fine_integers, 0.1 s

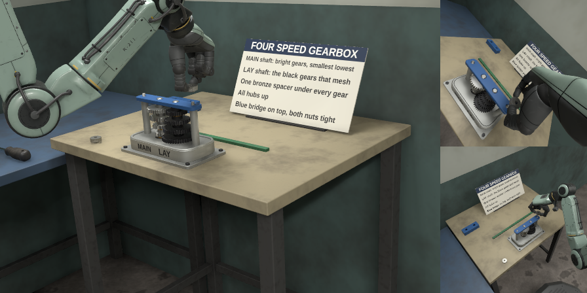R 516 -87 167, 1 0 -100, 94 35 1, 13, tips 23 34 129, 24 77 131, 8 54 75, -13 52 67. Base. Camera -426 -1104 494, 67 67 -32, 69 -72 -6
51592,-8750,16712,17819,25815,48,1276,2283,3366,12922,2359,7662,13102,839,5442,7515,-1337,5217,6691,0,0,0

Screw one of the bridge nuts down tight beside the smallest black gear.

51908,-8758,16536,17878,25849,9,0,2245,3875,12614,2459,6864,12701,841,5458,7492,-1338,5218,6664,114,0,0
